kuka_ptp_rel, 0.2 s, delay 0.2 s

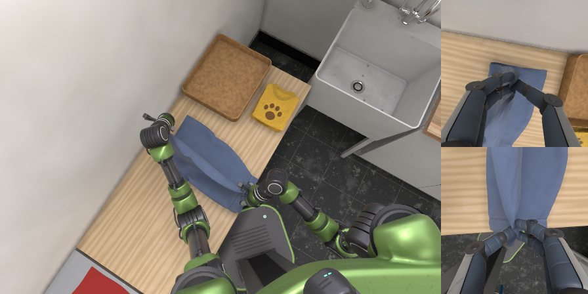R joints -33 -18 130 43 -98 85, 299 18 153, 24 22 -95, 68 -73 0, 0, tips 0 -5 142, 12 8 144, -12 8 144. L joints 7 20 102 23 -86 130, 644 266 237, 18 17 -97, 72 -69 1, 0, tips 0 5 142, 12 -8 145, -12 -8 145. Torso joints 698. Base. Camera 239 137 1373, 23 -6 -97, -29 -96 0

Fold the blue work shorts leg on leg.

R: PTP_REL {A1 2.38, A2 0.66, A3 -2.08, A4 0.24, A5 -0.91, A6 -1.74}
L: PTP_REL {A1 -1.73, A2 1.39, A3 -5.23, A4 -0.91, A5 3.93, A6 0.76}
